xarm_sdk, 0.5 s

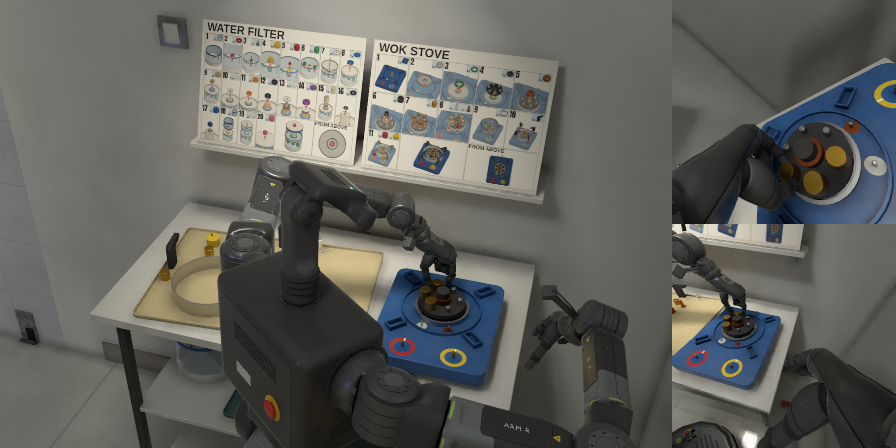R 478 -137 200, -35 36 -86, 83 55 -11, 96, tips 15 -12 123, 21 106 124, 4 106 125, -13 107 122, -28 104 102. L 546 234 102, -2 1 -100, -79 62 2, 10, tips 15 -29 124, 15 -64 125, 7 -45 63, -10 -43 56, -22 -42 51. Base. Camera -543 -887 1309, 48 68 -56, 82 -57 0
right.set_servo_cartesian([478.0, -137.0, 200.0, -172.7, -29.4, 120.1])
right.set_gripper_position(850)
right.move_thumb(14.9, -12.0, 123.1)
right.move_index(21.1, 105.6, 124.2)
right.move_middle(4.0, 106.3, 125.3)
right.move_ring(-12.5, 106.7, 121.6)
right.move_little(-28.1, 104.4, 102.2)
left.set_servo_cartesian([546.4, 233.7, 101.6, 178.7, -0.5, -128.0])
left.set_gripper_position(90)
left.move_thumb(15.5, -29.4, 123.9)
left.move_index(15.4, -64.3, 124.6)
left.move_middle(6.8, -45.0, 63.1)
left.move_ring(-9.9, -42.9, 56.1)
left.move_little(-21.9, -41.9, 50.8)
base.move(0.0, 0.0, 0.0)

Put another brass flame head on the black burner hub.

right.set_servo_cartesian([478.4, -136.7, 199.8, -172.7, -29.3, 120.1])
left.set_servo_cartesian([545.9, 233.5, 101.6, 178.5, -0.6, -128.0])
left.set_gripper_position(133)
left.move_thumb(15.5, -26.7, 124.1)
left.move_index(15.2, -67.1, 124.7)
left.move_ring(-10.0, -43.2, 56.1)
left.move_little(-21.5, -41.9, 50.7)
